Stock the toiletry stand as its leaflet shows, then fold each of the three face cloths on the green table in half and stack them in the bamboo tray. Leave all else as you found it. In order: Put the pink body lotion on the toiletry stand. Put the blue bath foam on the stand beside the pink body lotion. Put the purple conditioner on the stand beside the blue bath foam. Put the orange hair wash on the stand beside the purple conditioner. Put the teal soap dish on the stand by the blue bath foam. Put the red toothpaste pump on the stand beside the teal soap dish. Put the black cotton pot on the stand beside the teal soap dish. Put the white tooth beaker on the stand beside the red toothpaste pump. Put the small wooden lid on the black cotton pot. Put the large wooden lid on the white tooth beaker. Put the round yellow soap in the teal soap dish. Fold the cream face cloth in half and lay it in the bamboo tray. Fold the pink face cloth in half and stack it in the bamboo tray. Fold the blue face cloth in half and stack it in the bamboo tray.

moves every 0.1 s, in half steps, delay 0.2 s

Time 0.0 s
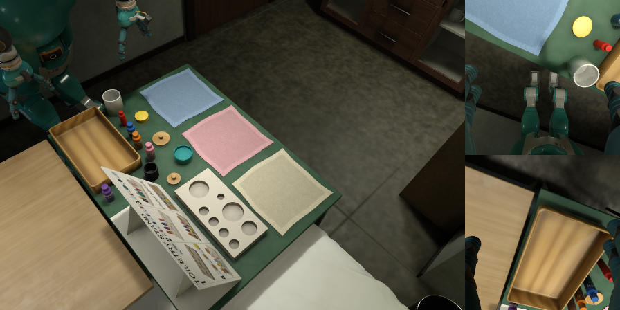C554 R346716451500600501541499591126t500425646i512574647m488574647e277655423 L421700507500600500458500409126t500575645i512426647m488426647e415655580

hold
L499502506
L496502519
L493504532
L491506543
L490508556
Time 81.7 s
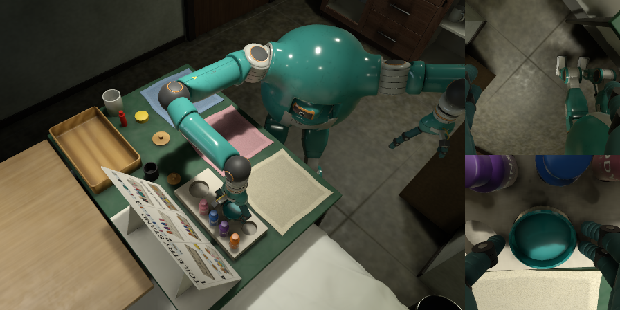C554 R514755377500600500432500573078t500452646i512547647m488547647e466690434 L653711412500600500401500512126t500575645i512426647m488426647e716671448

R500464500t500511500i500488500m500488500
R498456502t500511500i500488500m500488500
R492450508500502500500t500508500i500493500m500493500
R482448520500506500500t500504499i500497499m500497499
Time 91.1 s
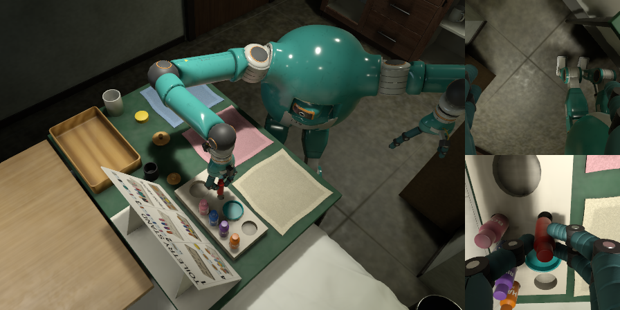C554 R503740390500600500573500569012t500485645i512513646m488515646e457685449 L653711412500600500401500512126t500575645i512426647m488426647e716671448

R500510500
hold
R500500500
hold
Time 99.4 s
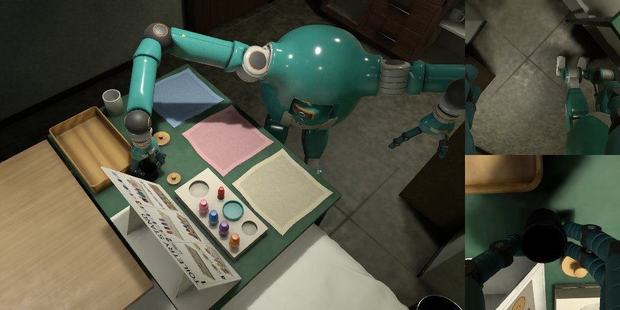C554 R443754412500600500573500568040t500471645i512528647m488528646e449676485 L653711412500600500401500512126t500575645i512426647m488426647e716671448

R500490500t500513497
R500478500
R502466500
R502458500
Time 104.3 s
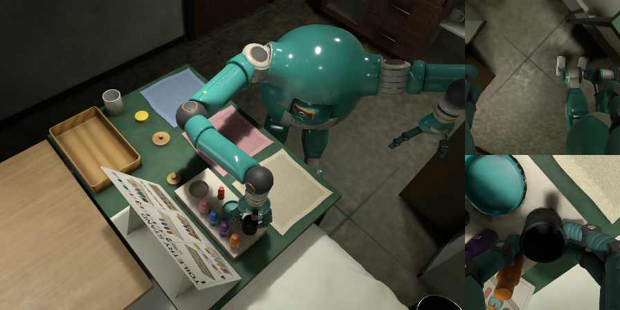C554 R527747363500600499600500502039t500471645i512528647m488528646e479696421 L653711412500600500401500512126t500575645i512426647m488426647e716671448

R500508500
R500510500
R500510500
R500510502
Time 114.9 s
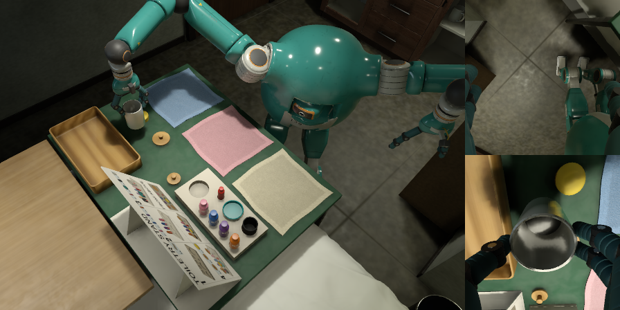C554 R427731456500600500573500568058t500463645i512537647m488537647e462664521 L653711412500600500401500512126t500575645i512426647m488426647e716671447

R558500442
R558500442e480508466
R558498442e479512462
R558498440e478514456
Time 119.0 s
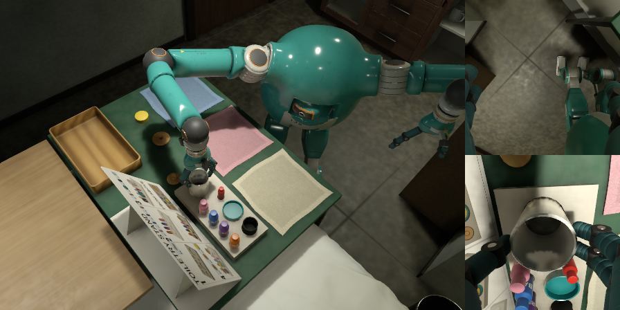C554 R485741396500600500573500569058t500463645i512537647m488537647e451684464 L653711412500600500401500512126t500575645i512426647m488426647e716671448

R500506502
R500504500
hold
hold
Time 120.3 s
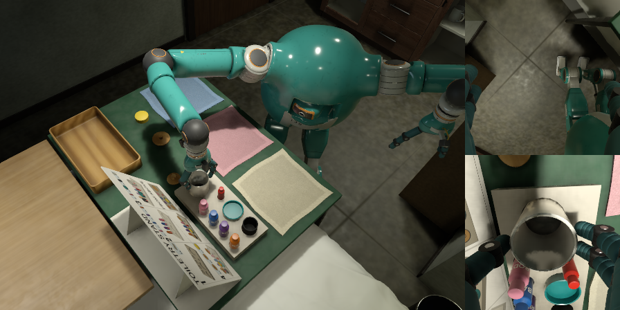C554 R485743397500600500573500569066t500458646i512542647m488541647e451684464 L653711412500600500401500512126t500575645i512426647m488426647e716671448

hold
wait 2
R500490500
R500480500
R500470500
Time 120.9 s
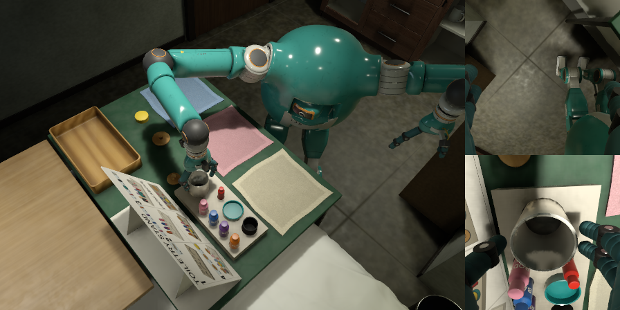C554 R485743397500600500573500569075t500453646i512546647m488546647e451684464 L653711412500600500401500512126t500575645i512426647m488426647e716671448

R498464502
R486468509
R469476517
R460488523
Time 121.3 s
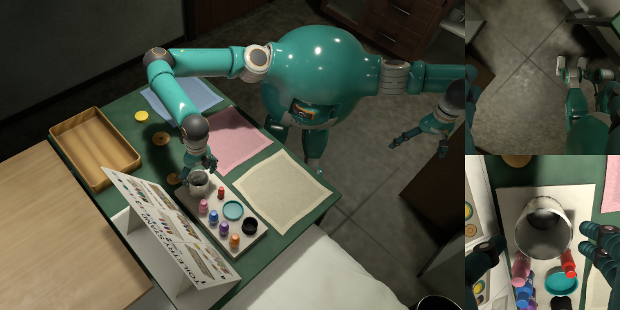C554 R485736397500600499573500569075t500453646i512546647m488546647e451682465 L653711412500600500401500512126t500575645i512426647m488426647e716671448

R456496524
R462500521
R469500517
R482500510
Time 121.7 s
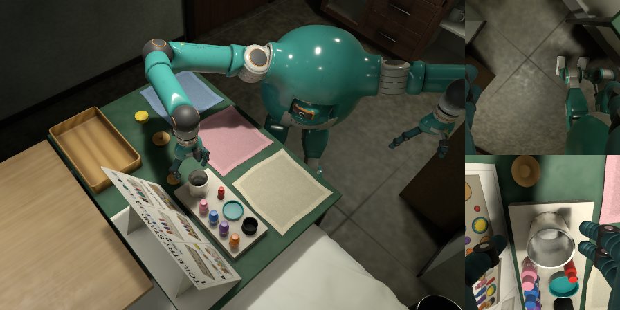C554 R476734402500600500573500569075t500453646i512546647m488546647e449679473 L653711412500600500401500512126t500575645i512426647m488426647e716671448

R493500504
hold
hold
R487504505t500504500i500496500m500496500
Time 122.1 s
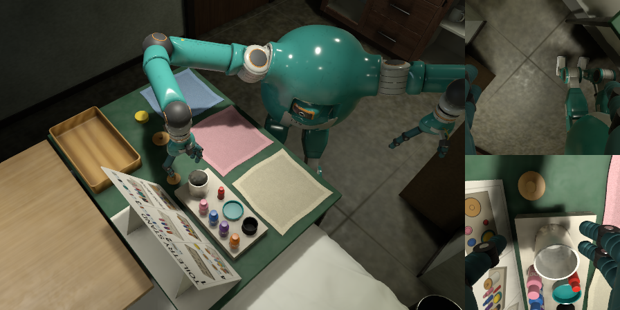C554 R473734403500600500573500569075t500453646i512546647m488546647e449678475 L653711412500600500401500512126t500575645i512426647m488426647e716671448

R474508512t500512500i500488500m500488500
R467512516t500512500
R467514516t500512500i500488500m500488500
R468516513t500512500i500488500m500488500
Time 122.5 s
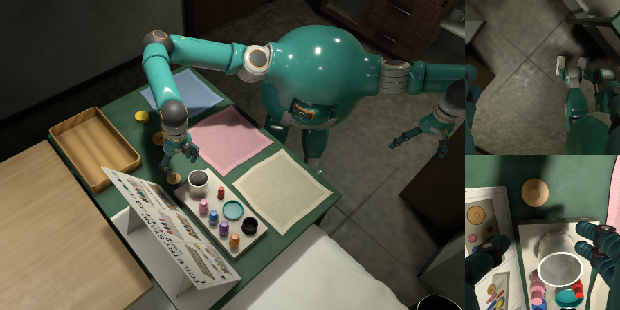C554 R469736406500600500573500568058t500462646i512537647m488537647e449677478 L653711412500600500401500512126t500575645i512426647m488426647e716671448

R470520513t500502500i500498500m500498500
R479530509t500508499i500494499m500494499
R489536505t500502500i500498500m500498500
R496540501t500508499i500493499m500494499
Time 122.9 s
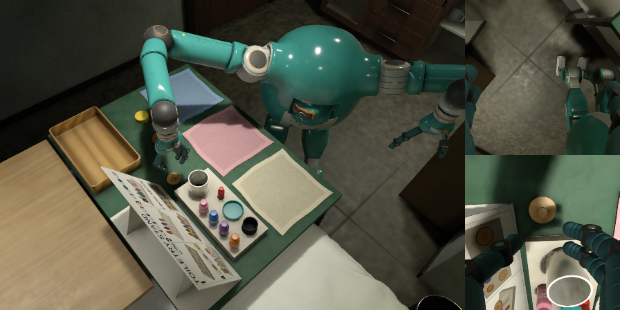C554 R463740408500600500573500568042t500470646i512529647m488530647e449676482 L653711412500600500401500512126t500575645i512426647m488426647e716671448

R498542500t500502500i500497500m500497500
R500542500t500504499i500497499m500497499
R500540500t500499500i500499500m500499500
R500538500
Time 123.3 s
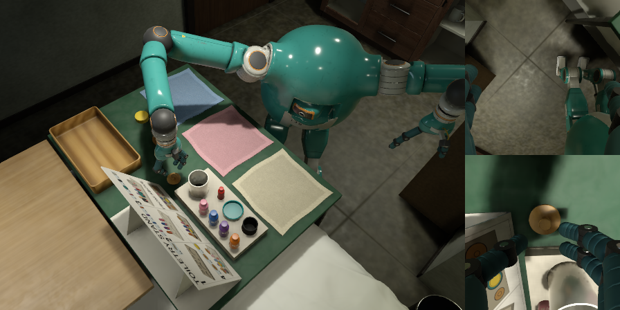C554 R462749408500600500573500569031t500476645i512524646m488525646e449677481 L653711412500600500401500512126t500575645i512426647m488426647e716671448

R500534500
R500530500
R500524500
R500518500
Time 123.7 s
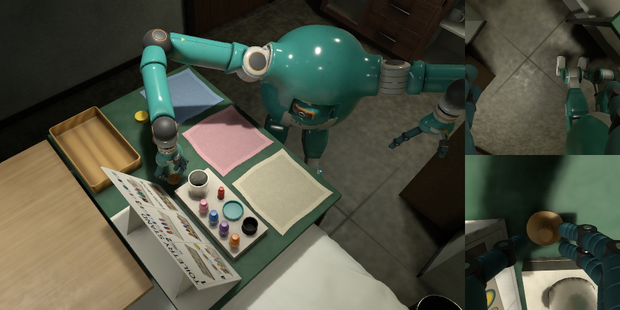C554 R462757408500600500573500568032t500475645i512524646m488525646e449679480 L653711412500600500401500512126t500575645i512426647m488426647e716671448

R500512500
R500506500
hold
hold
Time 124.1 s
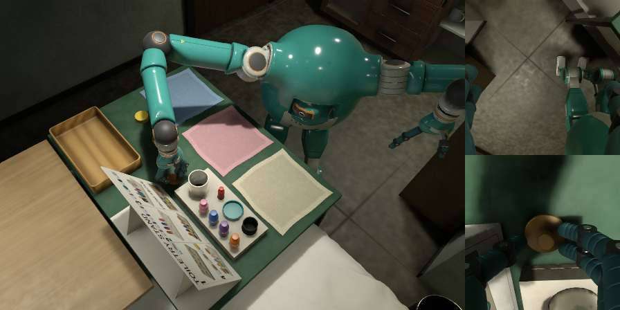C554 R462759408501600500573500568032t500475645i512524646m488525646e449680479 L653711412500600500401500512126t500575645i512426647m488426647e716671448

R498500500t500503500i500496500m500497500
R498498502t500504500m500496500
Ri500496500m500496500
Rt500504500i500496500m500496500
Rt500504500i500496500m500496500
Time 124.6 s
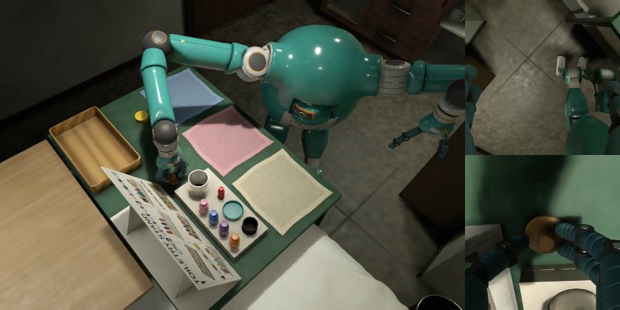C554 R462759409501600500573500568025t500479645i512520646m488521646e449679480 L653711412500600500401500512126t500575645i512426647m488426647e716671448

Ri500496500m500496500
Rt500504500i500496500m500496500
Rt500504500i500496500m500496500
Ri500496500m500496500
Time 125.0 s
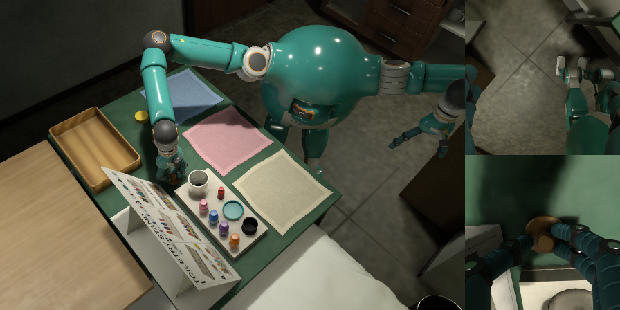C554 R462759409501600500573500568016t500483645i512516646m488517646e449679480 L653711412500600500401500512126t500575645i512426647m488426647e716671448

Rt500504500i500496500m500496500
Rt500504500i500496500m500496500
Rt500499500i500499500m500499500
Rt500503499i500498499m500498499
Rt500506497i500496498m500495498
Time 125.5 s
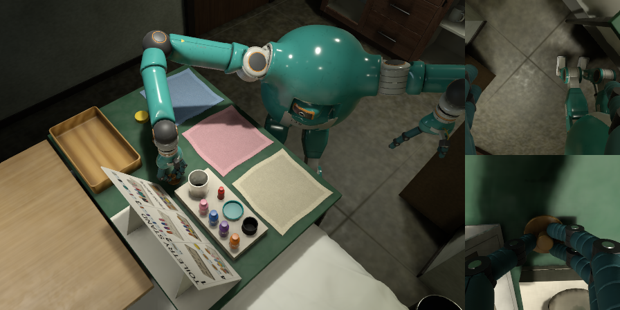C554 R462759409500600500573500568010t500486646i512512647m488514647e449679480 L653711412500600500401500512126t500575645i512426647m488426647e716671448

Rt500509496i500494497m500494497
Rt500508497i500495498
R500498500i500495498m500494498
R500490500
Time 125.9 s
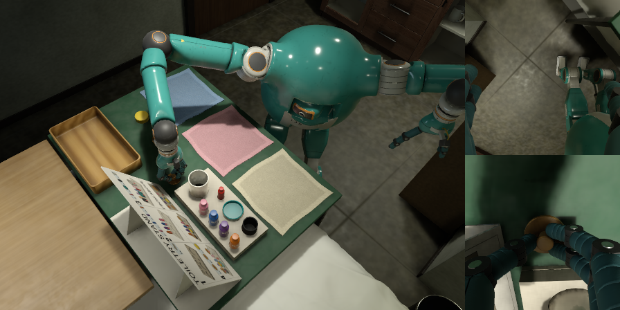C554 R462759409501600500573500568007t500487644i512511646m488513646e449679480 L653711412500600500401500512126t500575645i512426647m488426647e716671448

R500482500
R500472500
R500464500
R500454500
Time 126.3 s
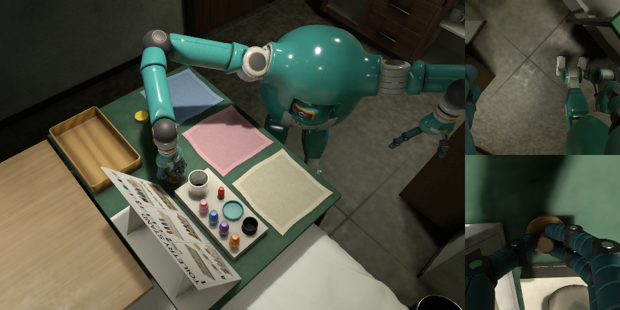C554 R462757409500600500573500568007t500488645i512511646m488513646e449678481 L653711412500600500401500512126t500575645i512426647m488426647e716671448

R500448500
R500438500
R502432500
R509428496
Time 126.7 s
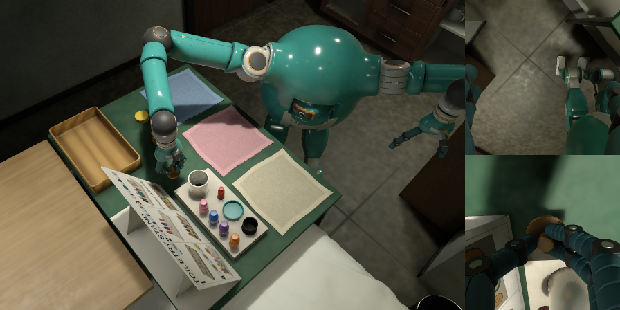C554 R462746409500600500573500568007t500488645i512511646m488513646e449676482 L653711412500600500401500512126t500575645i512426647m488426647e716671448

R520432489502502500500
R542456476502504500500
R562480465500506500500
R571494459500508500500e504520438
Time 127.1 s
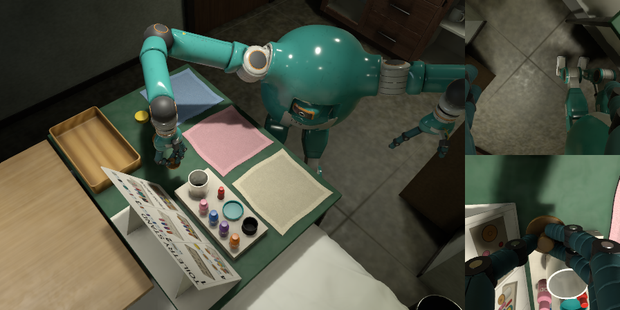C554 R465732407500600500574500568007t500488645i512511646m488513646e449677479 L653711412500600500401500512126t500575645i512426647m488426647e716671448

R573496459500508500500e509516432
R575494458500506500500
R573496459500506500500
R570496457500508500500
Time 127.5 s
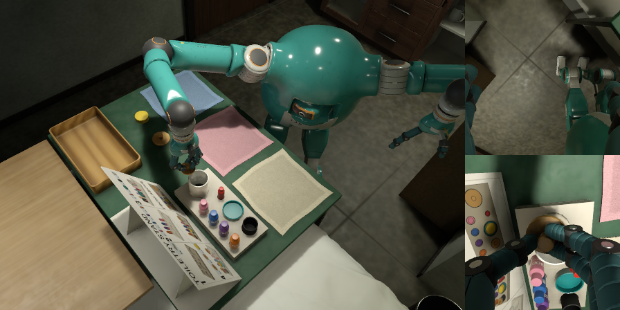C554 R480730398500600500577500564007t500488645i512511646m488513646e451681465 L653710412500600500401500512126t500575645i512426647m488426647e716671448

R570498455500508500500
R569500451500508500500
R566502448500508498500
R564502447500508498500
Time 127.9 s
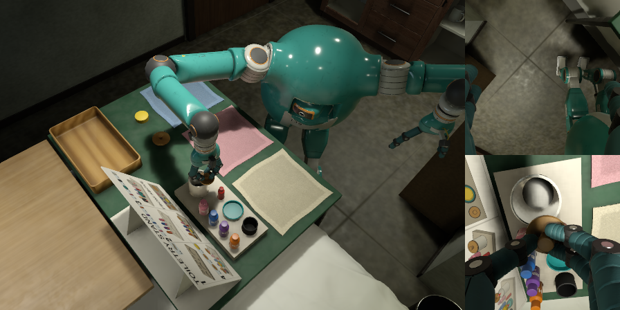C554 R495729389500600500580500560007t500488645i512511646m488513646e456685449 L653711412500600500401500512126t500575645i512426647m488426647e716671447

R564504447500508500500
R564504447500508500500
R564504447498508500500
R562502447498508500500
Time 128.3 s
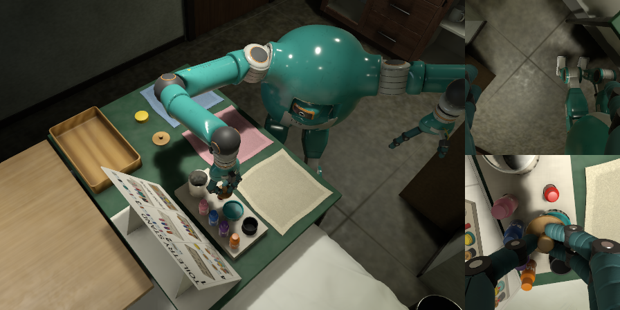C554 R509730378500600501584499555007t500488645i512511646m488513646e466688434 L653711412500600500401500512126t500575645i512426647m488426647e716671447

R560502449500508500500e558494448
R554512457500508500500e548498460
R543520465498506500500e541508466
R524534478
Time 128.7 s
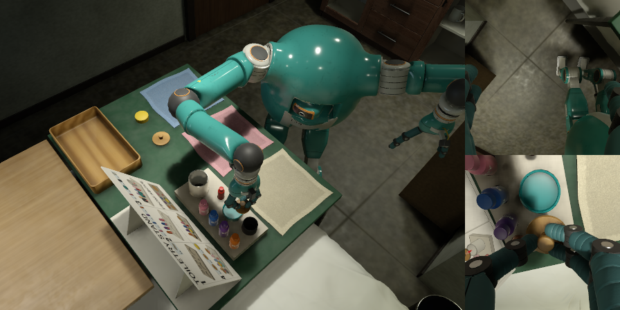C554 R522730366500600501587500549007t500488645i512511646m488513646e478688423 L653710412500600500401500512126t500575645i512426647m488426647e716671448

R510540490498502498500
R502542500
R500534500
R500524500
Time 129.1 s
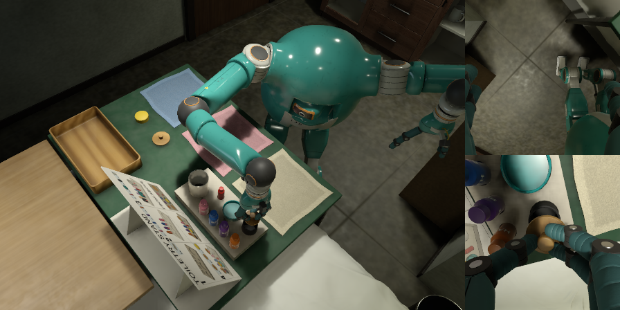C554 R527738363500600500588500547007t500488645i512511646m488513646e480692420 L653710412500600500401500512126t500575645i512426647m488426647e716671447

R500518500
hold
hold
R500500500
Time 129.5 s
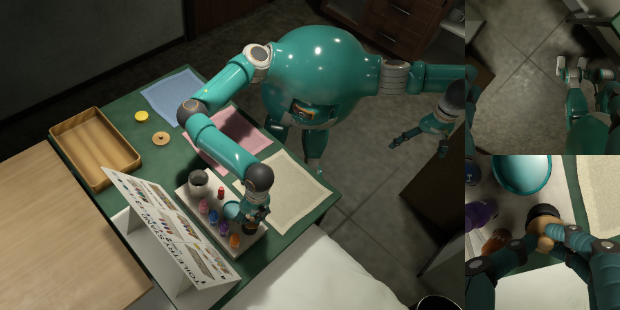C554 R527743363500600500588500547007t500488645i512511646m488513646e480694421 L653711412500600500401500512126t500575645i512426647m488426647e716671448

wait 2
R500500500500500502500
R500500500499500504500
R500500502497500505500i500496499m500493498
R500500502497500505500
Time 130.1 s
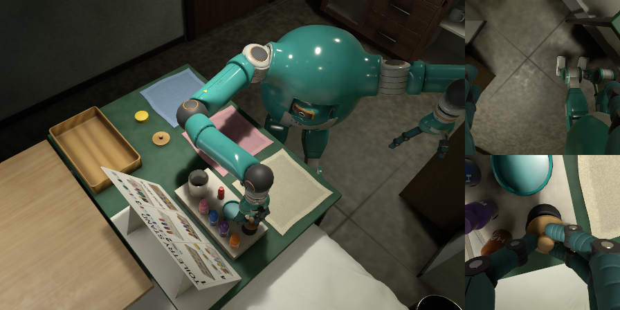C554 R527743363500600500588501547007t500488645i512511646m488513646e480694420 L653711412500600500401500512126t500575645i512426647m488426647e716671448

R500500500497500507500
R500500500499500506500
hold
R498504500
